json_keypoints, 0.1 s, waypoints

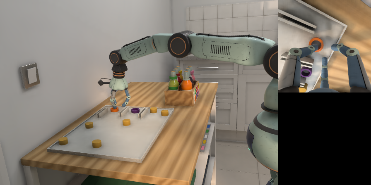R 716 -191 36, 16 -4 -99, -11 -99 2, 42, tips 0 -29 147, 25 15 147, -25 15 147. Base. Camera 127 1021 478, 34 -90 -28, -94 -34 -8
{"arm": {"points": [697.5, -186.2, 154.2, 719.8, -160.5, 35.1, 712.9, -221.9, 36.5], "thumb": [0.0, -28.6, 146.7], "index": [24.8, 14.8, 146.8], "middle": [-25.3, 14.6, 146.8]}, "base": [0.0, 0.0, 0.000]}

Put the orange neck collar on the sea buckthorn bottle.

{"arm": {"points": [688.6, -185.0, 147.3, 711.0, -159.8, 28.1, 704.5, -220.9, 29.8], "thumb": [0.0, -28.5, 146.7], "index": [24.8, 14.3, 146.6], "middle": [-25.2, 14.5, 147.0]}, "base": [0.6, 0.7, 0.000]}
